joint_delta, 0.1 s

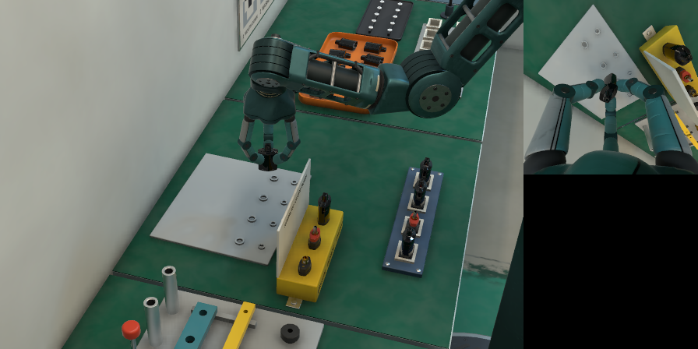R joints -70 26 84 -43 -108 -99, 295 386 128, 1 1 -100, -91 42 0, 21, tips 0 -20 152, 15 9 152, -16 9 152. Torso joints 759. Base. Camera -737 895 979, 71 -34 -62, -43 -90 0

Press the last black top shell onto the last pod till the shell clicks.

R504427654496502370485t500509496i492493495m508493496 B500500500
